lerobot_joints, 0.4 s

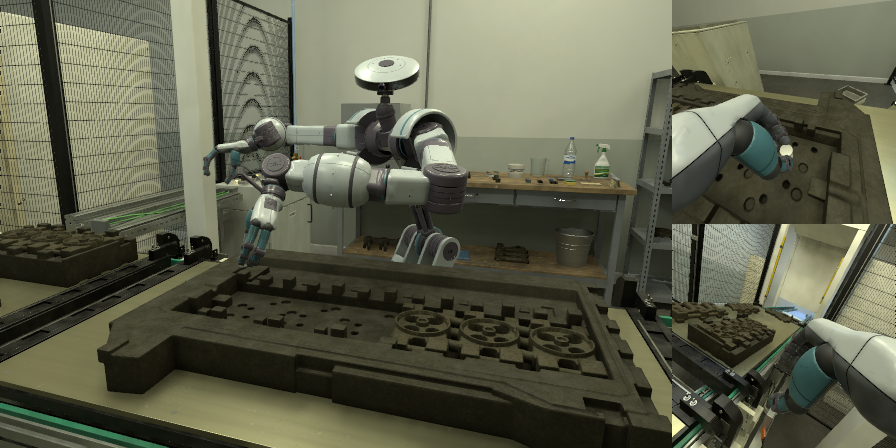R joints 110 62 -86 131 32 -91 101, 698 -258 1171, 42 0 -91, 79 -50 37, 65, tips 22 15 153, 29 101 154, 5 101 155. L joints 88 61 -67 102 -144 94 -55, 796 464 1056, 42 -6 -91, -14 -99 0, 18, tips 21 -39 153, 30 -78 155, 6 -76 153. Torso joints 497. Camera 1097 1595 1411, -43 -87 -23, -90 44 0
{"right_j1.pos": 109.9, "right_j2.pos": 61.9, "right_j3.pos": -86.2, "right_j4.pos": 130.7, "right_j5.pos": 31.9, "right_j6.pos": -90.5, "right_j7.pos": 101.4, "right_grip.pos": 55, "right_thumb_x.pos": 21.6, "right_thumb_y.pos": 15.2, "right_thumb_z.pos": 153.1, "right_index_x.pos": 29.5, "right_index_y.pos": 100.8, "right_index_z.pos": 154.5, "right_middle_x.pos": 5.5, "right_middle_y.pos": 100.7, "right_middle_z.pos": 154.6, "left_j1.pos": 88.1, "left_j2.pos": 60.7, "left_j3.pos": -67.3, "left_j4.pos": 102.0, "left_j5.pos": -143.9, "left_j6.pos": 94.4, "left_j7.pos": -54.9, "left_grip.pos": 15, "left_thumb_x.pos": 21.1, "left_thumb_y.pos": -39.4, "left_thumb_z.pos": 152.9, "left_index_x.pos": 30.0, "left_index_y.pos": -78.4, "left_index_z.pos": 154.7, "left_middle_x.pos": 5.8, "left_middle_y.pos": -76.2, "left_middle_z.pos": 153.5, "t1.pos": 497.3}

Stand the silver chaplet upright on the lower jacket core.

{"right_j1.pos": 109.9, "right_j2.pos": 61.9, "right_j3.pos": -86.2, "right_j4.pos": 130.7, "right_j5.pos": 31.8, "right_j6.pos": -90.6, "right_j7.pos": 101.3, "right_grip.pos": 55, "right_thumb_x.pos": 22.5, "right_thumb_y.pos": 15.9, "right_thumb_z.pos": 153.0, "right_index_x.pos": 29.5, "right_index_y.pos": 101.2, "right_index_z.pos": 154.5, "right_middle_x.pos": 5.5, "right_middle_y.pos": 101.0, "right_middle_z.pos": 154.6, "left_j1.pos": 85.4, "left_j2.pos": 69.9, "left_j3.pos": -65.6, "left_j4.pos": 106.1, "left_j5.pos": -141.3, "left_j6.pos": 95.2, "left_j7.pos": -51.7, "left_grip.pos": 2, "left_thumb_x.pos": 22.2, "left_thumb_y.pos": -44.6, "left_thumb_z.pos": 151.2, "left_index_x.pos": 29.6, "left_index_y.pos": -73.2, "left_index_z.pos": 152.9, "left_middle_x.pos": 5.8, "left_middle_y.pos": -76.1, "left_middle_z.pos": 153.5, "t1.pos": 497.2}
